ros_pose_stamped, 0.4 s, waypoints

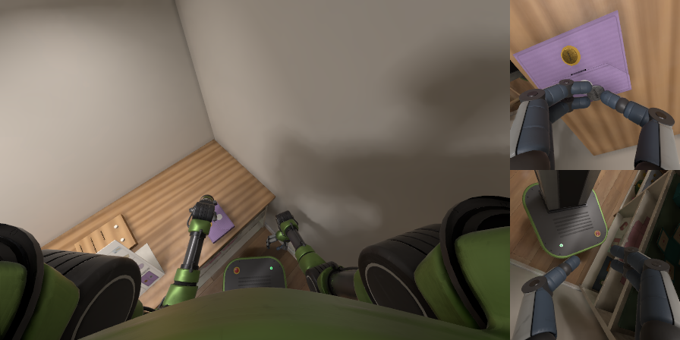R 242 -119 723, -32 47 -82, 27 88 40, 44, tips 0 -31 145, 12 30 147, -12 30 146. L 402 201 903, 3 1 -100, 98 20 3, 11, tips 0 16 129, 12 -12 130, -12 -13 130. Base. Camera 101 -4 1778, 53 -3 -85, -6 -100 0
right_pose: {position: {x: 0.2418, y: -0.1194, z: 0.7227}, orientation: {x: -0.093, y: -0.949, z: -0.231, w: 0.193}}
right_gripper: {position: 0.0440}
right_thumb: {thumb_x: 0.0000, thumb_y: -0.0309, thumb_z: 0.1455}
right_index: {index_x: 0.0115, index_y: 0.0301, index_z: 0.1468}
right_middle: {middle_x: -0.0115, middle_y: 0.0302, middle_z: 0.1464}
left_pose: {position: {x: 0.4019, y: 0.2013, z: 0.9031}, orientation: {x: 0.631, y: 0.775, z: 0.015, w: 0.008}}
left_gripper: {position: 0.0111}
left_thumb: {thumb_x: 0.0000, thumb_y: 0.0157, thumb_z: 0.1289}
left_index: {index_x: 0.0115, index_y: -0.0125, index_z: 0.1304}
left_middle: {middle_x: -0.0115, middle_y: -0.0126, middle_z: 0.1303}
base: {forward: 0.0000, left: 0.0000, turn_left: 0.000}

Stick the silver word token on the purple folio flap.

right_pose: {position: {x: 0.2419, y: -0.1193, z: 0.7227}, orientation: {x: -0.093, y: -0.949, z: -0.231, w: 0.193}}
right_gripper: {position: 0.0438}
right_thumb: {thumb_x: 0.0000, thumb_y: -0.0314, thumb_z: 0.1454}
right_index: {index_x: 0.0115, index_y: 0.0304, index_z: 0.1462}
left_pose: {position: {x: 0.3887, y: 0.1768, z: 0.8990}, orientation: {x: 0.669, y: 0.743, z: 0.005, w: 0.006}}
left_gripper: {position: 0.0000}
left_thumb: {thumb_x: 0.0000, thumb_y: 0.0137, thumb_z: 0.1275}
left_index: {index_x: 0.0115, index_y: -0.0115, index_z: 0.1304}
left_middle: {middle_x: -0.0115, middle_y: -0.0116, middle_z: 0.1303}
base: {forward: 0.0000, left: -0.0001, turn_left: 0.000}
